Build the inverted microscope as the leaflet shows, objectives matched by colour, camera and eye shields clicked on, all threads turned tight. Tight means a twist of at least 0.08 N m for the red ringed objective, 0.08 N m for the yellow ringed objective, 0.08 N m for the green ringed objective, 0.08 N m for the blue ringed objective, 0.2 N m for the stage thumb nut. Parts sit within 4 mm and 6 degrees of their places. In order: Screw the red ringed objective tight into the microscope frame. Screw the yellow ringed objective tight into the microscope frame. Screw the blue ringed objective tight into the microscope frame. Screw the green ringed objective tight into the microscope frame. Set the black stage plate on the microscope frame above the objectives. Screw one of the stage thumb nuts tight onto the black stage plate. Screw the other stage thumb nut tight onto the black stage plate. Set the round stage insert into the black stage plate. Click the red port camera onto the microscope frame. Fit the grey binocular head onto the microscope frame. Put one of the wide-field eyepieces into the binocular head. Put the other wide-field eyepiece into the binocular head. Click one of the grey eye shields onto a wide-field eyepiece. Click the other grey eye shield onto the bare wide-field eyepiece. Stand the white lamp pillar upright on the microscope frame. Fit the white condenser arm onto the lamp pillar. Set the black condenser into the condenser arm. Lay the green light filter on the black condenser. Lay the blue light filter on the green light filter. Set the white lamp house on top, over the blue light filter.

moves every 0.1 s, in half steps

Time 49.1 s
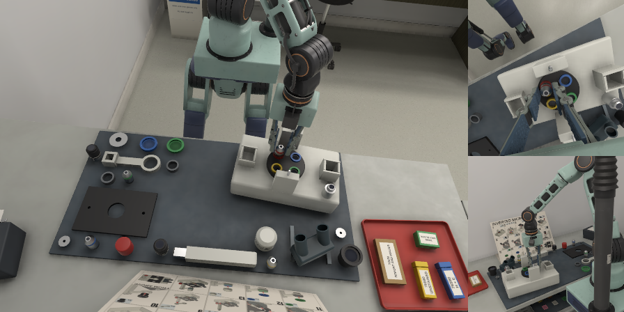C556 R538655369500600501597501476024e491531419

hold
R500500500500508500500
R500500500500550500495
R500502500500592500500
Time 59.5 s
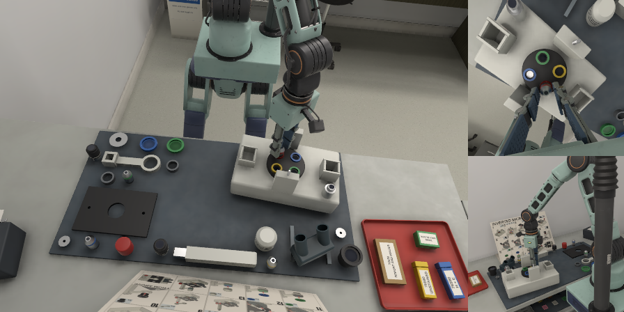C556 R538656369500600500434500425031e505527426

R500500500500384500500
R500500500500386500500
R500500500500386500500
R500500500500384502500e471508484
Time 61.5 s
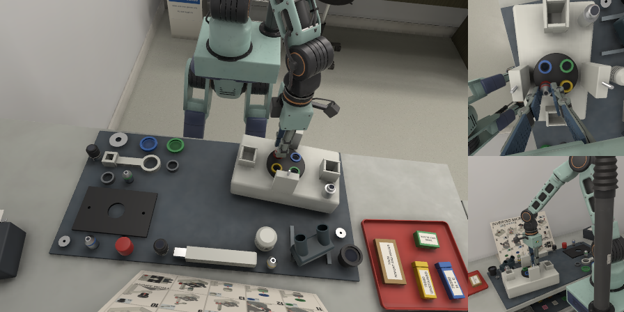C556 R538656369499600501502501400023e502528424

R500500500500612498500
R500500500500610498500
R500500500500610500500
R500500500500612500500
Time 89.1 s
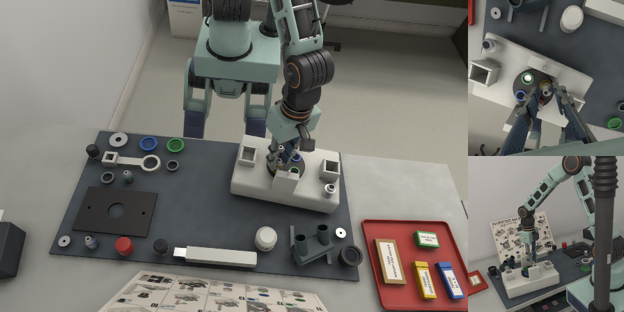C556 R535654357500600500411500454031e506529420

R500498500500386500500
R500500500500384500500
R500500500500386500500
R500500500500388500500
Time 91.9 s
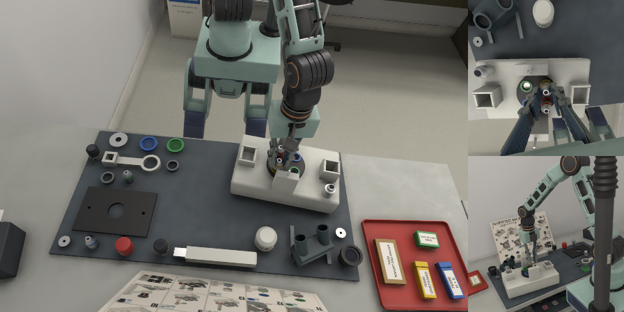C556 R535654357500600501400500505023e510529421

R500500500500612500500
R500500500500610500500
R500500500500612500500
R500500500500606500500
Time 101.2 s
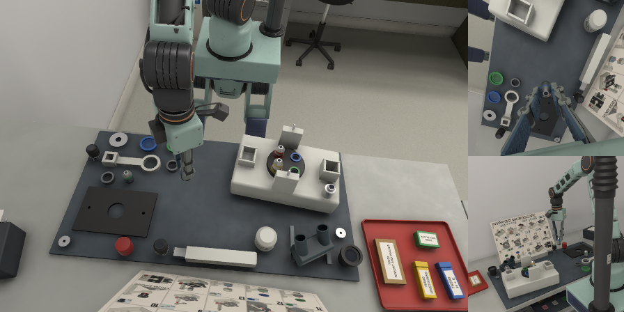C556 R478642342499600500547500412023e484531422

R608478544502468498500
R605482540502470500500
R605484538502470500500
R607488538502470498500
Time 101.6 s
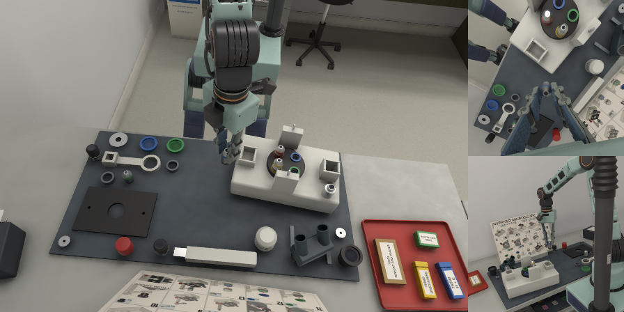C556 R504637353499600501569501428023e492526429

R611490537502470498500
R609494536500474498500
R607500534500476498500
R607508534502476498500
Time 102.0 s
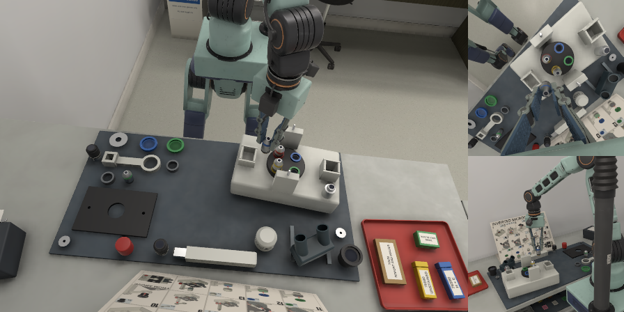C556 R529636361500600501583501444023e498525432

R605518532502480500500
R586534523500484498500
R564548517500488498500
R533548509500492498500
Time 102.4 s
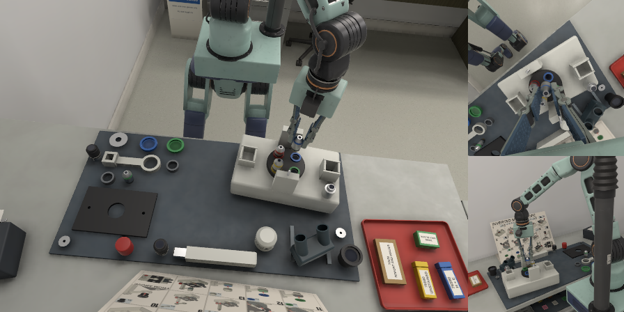C556 R546642366499600501589501454023e502527425

R510536503
R500520500
hold
hold
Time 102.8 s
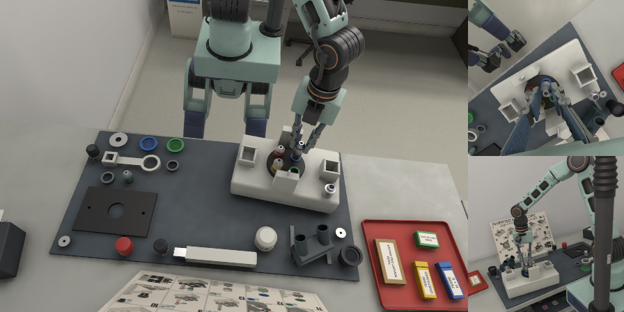C556 R549649367500600501590500456023e503528422

hold
R500500500
R500502500
R500506500
R500508500
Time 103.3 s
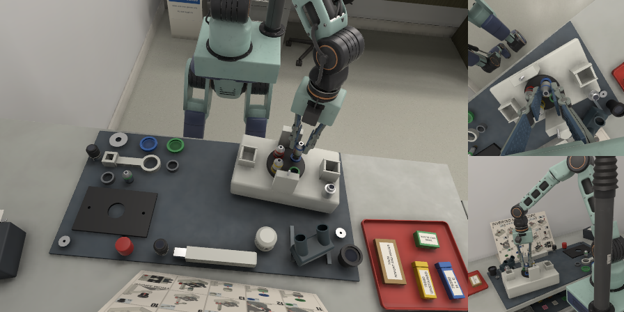C556 R549649367500600501590500456023e503529421

R500508500
R500506500
R500506500
R500508500
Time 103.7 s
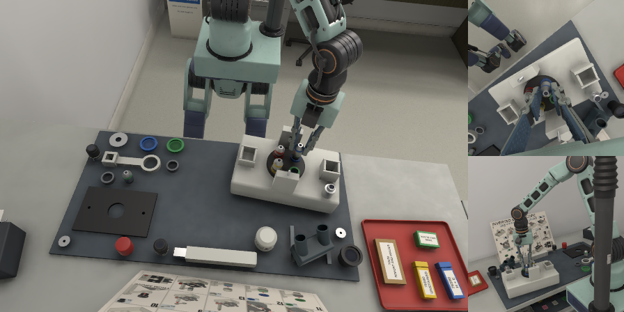C556 R549651366500600501590501456023e503529420

R500508500
R500508500
R500506500
R500500500
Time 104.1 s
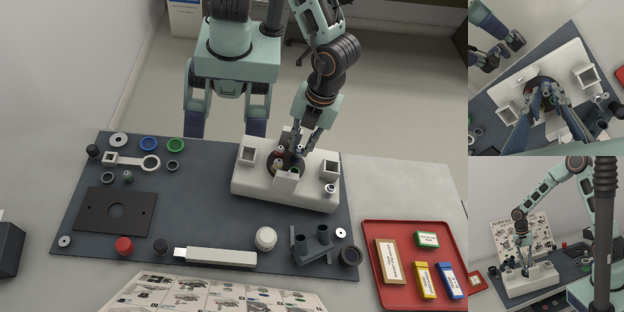C556 R549652366500600501590500456023e503530419

hold
hold
hold
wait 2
R498500500500544500500
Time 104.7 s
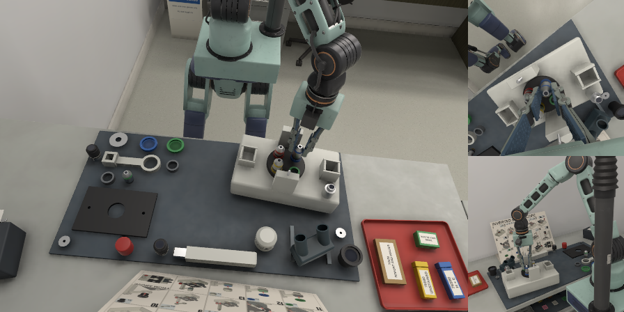C556 R549652366500600501590500456023e503530419

R498500500500588500500
R498500500500604500500
R498500500500604500500
R498500500500604500500
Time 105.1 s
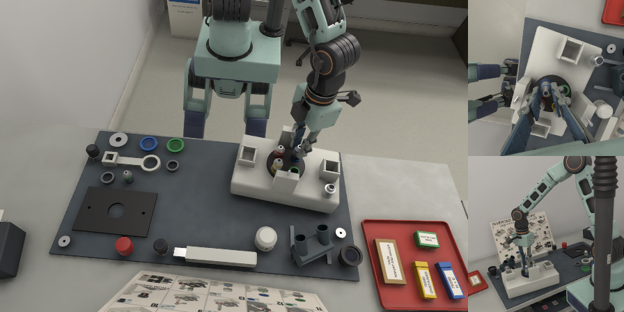C556 R549652367500600501528500404023e507528422

R498500500500606500500
R498500500500606500500
R498500500500608500500
R498500500500606500500
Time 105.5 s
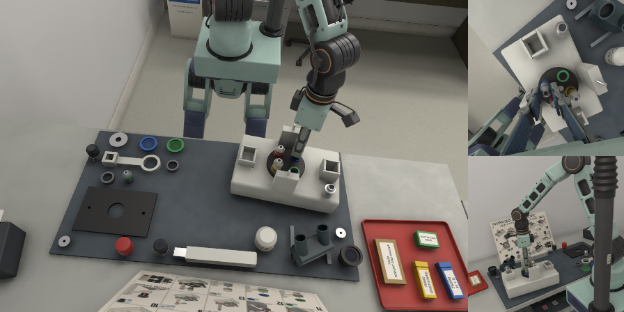C556 R549652367500600500449500414023e511528425

R500500500500604500500
R500500500500606500500
R500500500500600500500
R498500500500576500500
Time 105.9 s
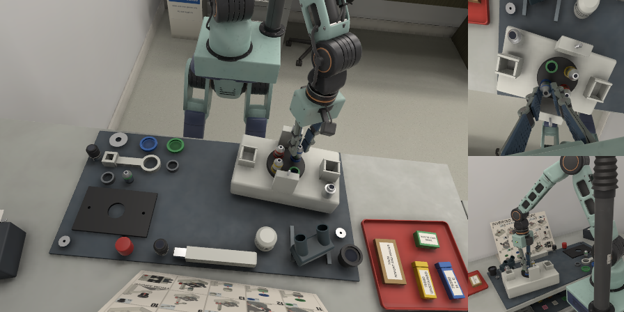C556 R549652367499600500404499472023e514527426

R498500500500550500500
R498500500500538500500
R498500500500536500500
R498500500500536500500
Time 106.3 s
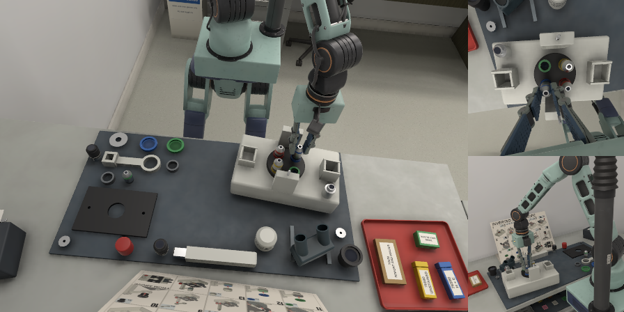C556 R549652367499600500400499502023e516527427

R498500500500538500500
R498500500500564500500
R500500500500592500500
R500500500500604500500
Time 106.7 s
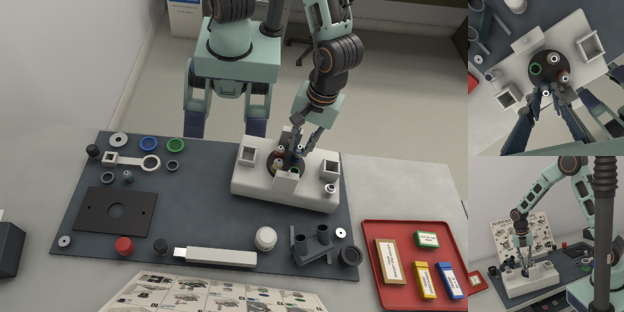C556 R549652367499600500416499555023e518527428

R498500500500604500500
R498500500500606500500
R498500500500604500500
R498500500500606500500
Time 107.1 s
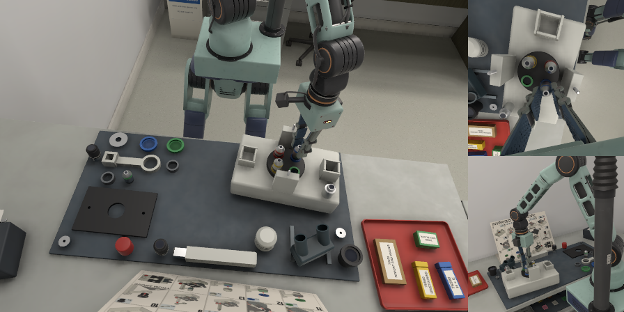C556 R549652367499600501481499598023e521527429

R498500500500608500500
R498500500500608500500
R498500500500600502500
R498500500500562502500
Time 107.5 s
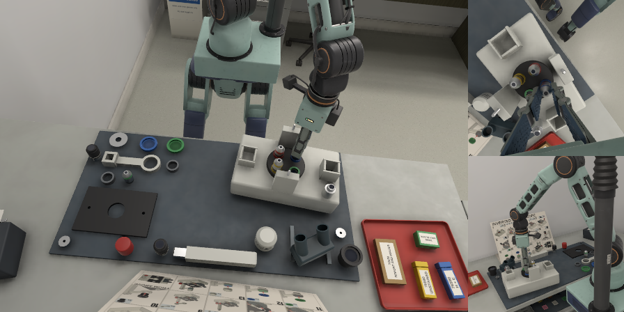C556 R549652366499600501548499588023e524528430

R498500500500522500500
hold
hold
R500500500500498502510
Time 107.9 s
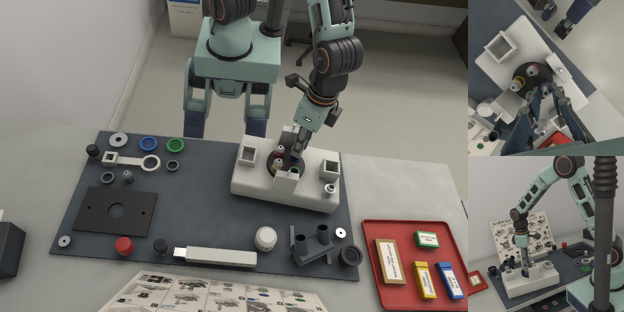C556 R549652366499600501557499582023e524528430

R500500500500498502508
hold
R500500500
R500498500500474498500
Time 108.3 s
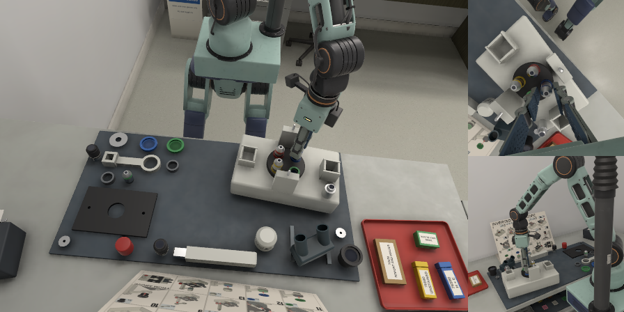C556 R549652366499600501554500584031e524528430

R500496502500428498500
R498496502498398498500
R498498500500388500500
R500500500500384500500
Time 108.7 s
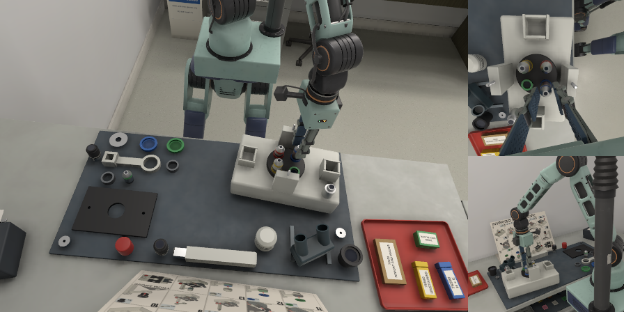C556 R549651367499600501481499598031e521527429

R500502500500388500500
R500500500500386500500
R500498500500386500500
R500500500500388500500
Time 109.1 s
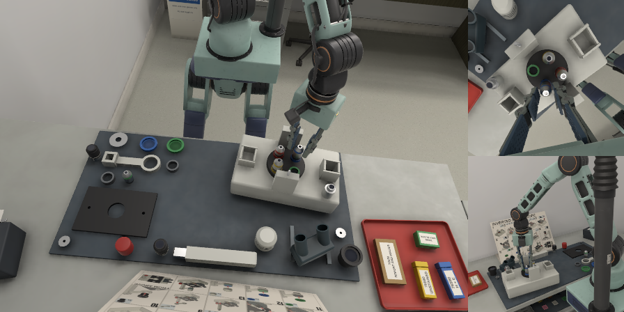C556 R549652367499600500413499549031e518527428

R500500500500386500500
R500500500500386500500
R500500500500386500500
R500500500500386500500
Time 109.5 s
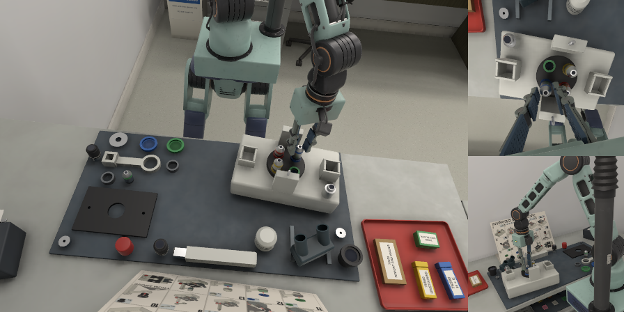C556 R549652367500600500406500466031e514527427

R500500500500386500500
R500500500500386500500
R500500500500386502500
R500500500500388502500
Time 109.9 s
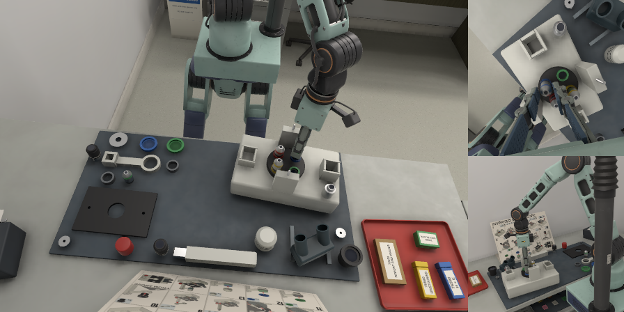C556 R549652367500600500456500410031e511528425

R500500500500386500500
R500500500500384500500
R500500500500386500500
R500500500500386500500
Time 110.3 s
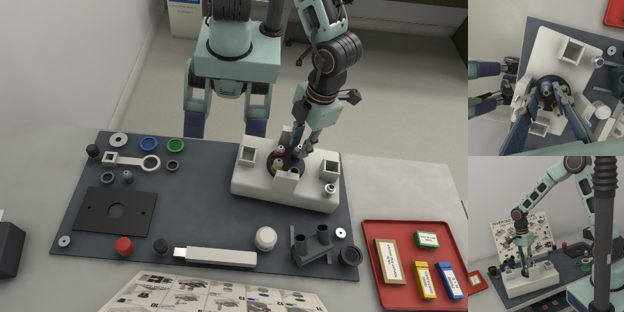C556 R549652367500600501550501414031e507528422

R500500500500388500500
R500502500500390500500
R500502500500386500500
R498500500500412500488
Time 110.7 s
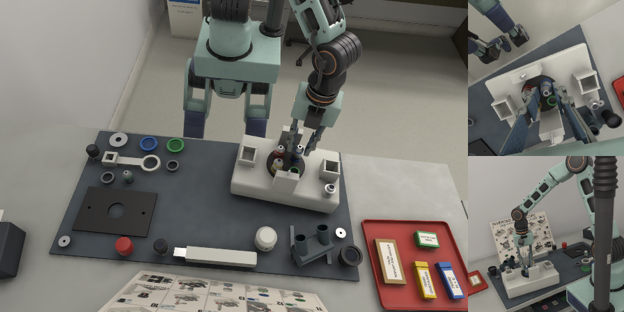C556 R549652367500600501596501471031e503529420

R500500500500458500500
hold
hold
R498500500500500500500
R498500500500500500495
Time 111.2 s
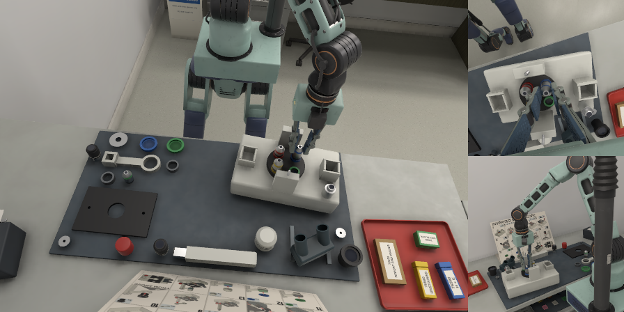C556 R549652367500600501599500489023e501530419

R498500500500524500500
R498500500500568500500
R498500500500598500500
R498500500500606500500
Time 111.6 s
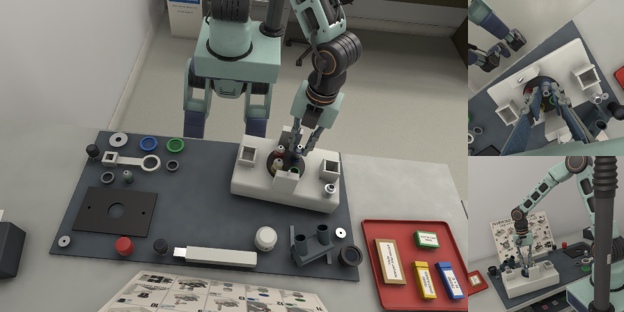C556 R549652367500600501586500449023e504529421

R498500500500608500500
R498500500500608500500
R498500500500608500500
R498500500500606500500
